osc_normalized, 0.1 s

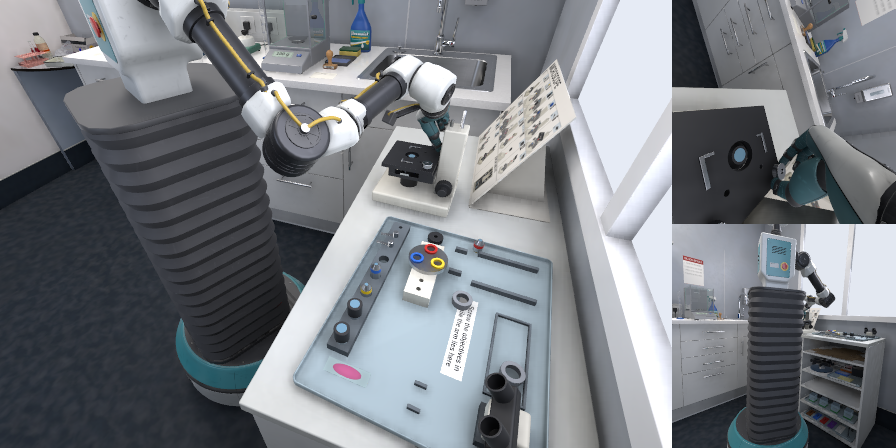R 483 -414 956, 35 -24 -90, 56 83 0, 9, tips 15 30 125, 15 64 126, 7 43 74, -10 40 65, -21 40 59. Base. Camera -227 -880 1382, 48 60 -65, 77 -64 -3

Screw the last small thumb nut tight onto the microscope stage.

[0.003, 0.002, -0.003, -0.001, 0.000, -0.185, 1.00, 0.001, 0.043, -0.006, 0.000, 0.000, 0.000, 0.000, 0.000, 0.000, 0.000, 0.000, 0.000, 0.000, 0.000, 0.000, 0.000, 0.000, 0.000]
